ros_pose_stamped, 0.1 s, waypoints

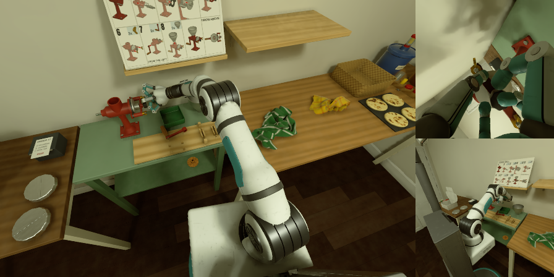R 781 394 153, 23 90 -36, -97 23 -6, 21, tips 0 -3 148, 26 -8 108, 16 22 108, -16 22 108, -25 -9 108. Base. Head -9 54. Camera 18 176 789, 58 -10 -81, -16 -99 0
pose: {position: {x: 0.7806, y: 0.3943, z: 0.1530}, orientation: {x: -0.526, y: 0.635, z: 0.331, w: 0.459}}
gripper: {position: 0.0215}
thumb: {thumb_x: 0.0000, thumb_y: -0.0026, thumb_z: 0.1482}
index: {index_x: 0.0258, index_y: -0.0082, index_z: 0.1081}
middle: {middle_x: 0.0160, middle_y: 0.0217, middle_z: 0.1082}
ring: {ring_x: -0.0156, ring_y: 0.0217, ring_z: 0.1080}
little: {little_x: -0.0255, little_y: -0.0085, little_z: 0.1082}
base: {forward: 0.0000, left: 0.0000, turn_left: 0.000}
head: {pan: -0.162, tilt: 0.941}

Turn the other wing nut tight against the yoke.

pose: {position: {x: 0.7932, y: 0.3974, z: 0.1732}, orientation: {x: -0.527, y: 0.632, z: 0.337, w: 0.458}}
gripper: {position: 0.0200}
thumb: {thumb_x: 0.0000, thumb_y: 0.0013, thumb_z: 0.1460}
index: {index_x: 0.0253, index_y: -0.0088, index_z: 0.1077}
middle: {middle_x: 0.0157, middle_y: 0.0214, middle_z: 0.1083}
ring: {ring_x: -0.0160, ring_y: 0.0215, ring_z: 0.1081}
little: {little_x: -0.0248, little_y: -0.0078, little_z: 0.1087}
base: {forward: -0.0003, left: 0.0006, turn_left: 0.000}
